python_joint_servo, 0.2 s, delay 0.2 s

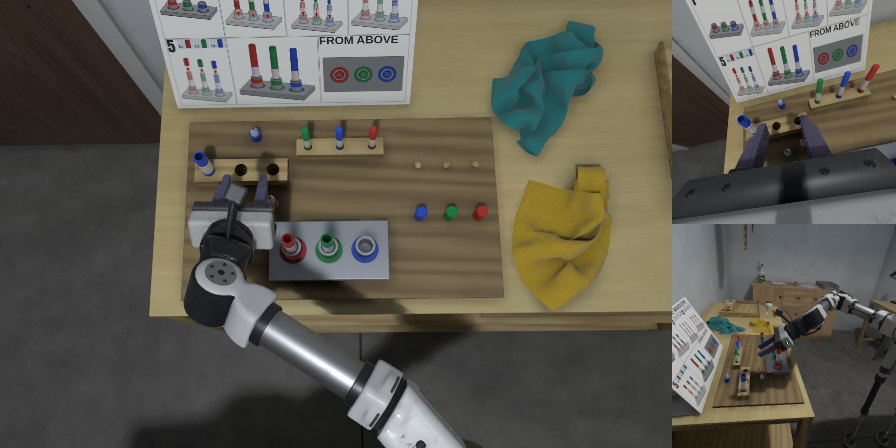R joints 64 97 -86 120 -131 67 70, 835 -36 153, 79 -5 -61, -6 -100 1, 44. Torso joints 542. Base. Camera 573 -183 1001, 23 1 -97, -3 -100 -2
arm.servo_j([1.110, 1.688, -1.509, 2.089, -2.281, 1.165, 1.227])
arm.gripper.move(0.044)
torso.move(0.542)
base.move(0.000, 0.000, 0.000)

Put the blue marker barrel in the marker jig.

arm.servo_j([0.933, 1.650, -1.565, 1.975, -2.360, 1.085, 1.216])
torso.move(0.543)
